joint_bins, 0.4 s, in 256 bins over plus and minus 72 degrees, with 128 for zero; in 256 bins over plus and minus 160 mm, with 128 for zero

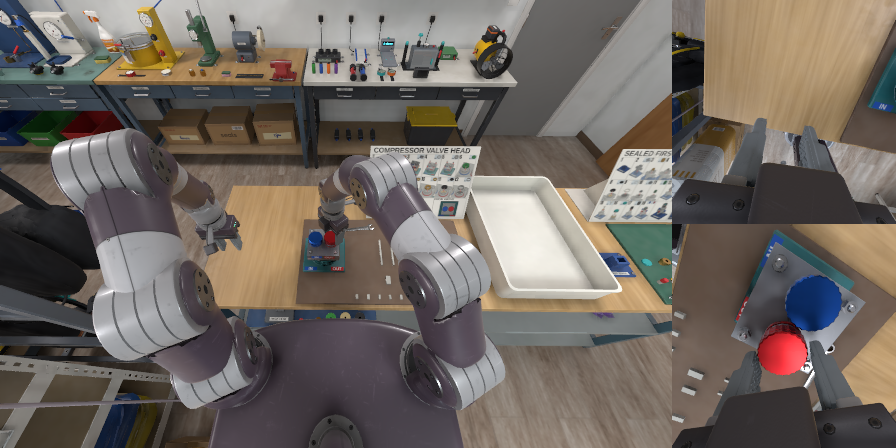R joints -26 39 28 75 1 38 -104, 464 12 152, -1 0 -100, 77 64 -1, 54. L joints 22 15 31 103 1 29 -21, 388 320 216, 2 0 -100, 4 -100 0, 37. Torso joints 856. Base. Head 0 55. Camera 15 2 861, 57 0 -82, 0 -100 0

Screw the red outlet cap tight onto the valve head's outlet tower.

128 129 127 127 128 129 109 146 128 128 128 128 128 128 128 101 128 128 128 128 128 128
